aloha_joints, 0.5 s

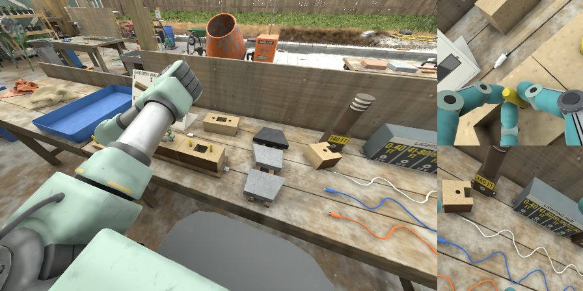R joints 115 80 -80 119 -130 92 -77, 505 -421 1186, 79 0 -62, 0 -100 0, 142, tips 0 -82 147, 71 41 147, -71 41 147. L joints 103 1 119 121 87 124 85, 499 420 934, 78 -20 -59, -26 -97 -1, 11, tips 0 16 147, 10 -7 143, -10 -7 143. Torso joints 330. Base. Head 21 44. Camera 101 28 1367, 66 25 -70, 35 -94 0
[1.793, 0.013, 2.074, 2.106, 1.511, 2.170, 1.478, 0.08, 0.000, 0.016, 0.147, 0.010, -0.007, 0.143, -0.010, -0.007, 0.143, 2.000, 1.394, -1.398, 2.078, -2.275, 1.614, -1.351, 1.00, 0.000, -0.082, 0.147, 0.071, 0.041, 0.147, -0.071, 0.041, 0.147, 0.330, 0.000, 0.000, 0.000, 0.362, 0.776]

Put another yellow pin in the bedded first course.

[1.745, 0.021, 2.100, 2.086, 1.550, 2.176, 1.464, 0.05, 0.000, 0.014, 0.146, 0.010, -0.005, 0.143, -0.009, -0.004, 0.142, 1.999, 1.392, -1.399, 2.077, -2.276, 1.614, -1.351, 1.00, 0.000, -0.082, 0.147, 0.071, 0.041, 0.147, -0.071, 0.041, 0.147, 0.329, 0.000, 0.000, 0.000, 0.362, 0.776]
